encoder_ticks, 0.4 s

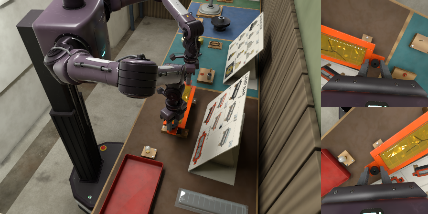R joints 110 31 -131 112 -56 5 -152, 421 -147 111, 0 0 -100, 67 74 0, 32. L joints 93 36 -109 94 -73 1 151, 489 169 111, 0 0 -100, -5 100 0, 32. Torso joints 824. Base. Camera 416 -849 950, -5 69 -72, 100 7 0
3298,2402,558,3323,1413,2105,321,32,3101,2462,812,3122,1222,2056,3764,32,824,0,0,2048

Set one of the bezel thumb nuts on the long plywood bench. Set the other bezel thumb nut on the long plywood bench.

3265,2426,601,3319,1375,2087,616,32,3138,2451,758,3128,1256,2083,3465,32,824,0,0,2048
